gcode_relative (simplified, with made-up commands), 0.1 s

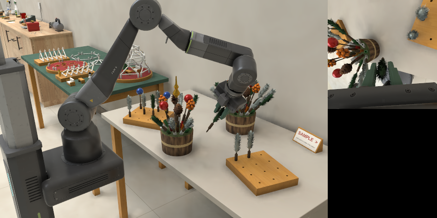R 513 -275 250, 5 51 -86, 10 -86 -51, 25. Base. Camera -312 -1103 756, 52 76 -39, 82 -57 -3

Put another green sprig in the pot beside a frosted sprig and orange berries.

G91 G1 X3.8 Y19.5 Z-3.3 A1.8 B0.6 C0.0 S22.4
